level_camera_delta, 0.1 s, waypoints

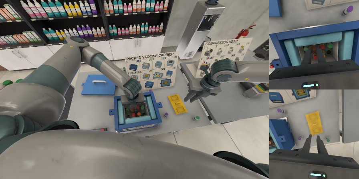R 342 516 246, 0 100 0, 98 0 -19, 24. L -14 609 228, -1 100 0, 99 0 15, 20. Base. Camera 693, 0 85 53, 100 0 0

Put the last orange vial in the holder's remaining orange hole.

R499499500 L500500500500501500503 B500500500
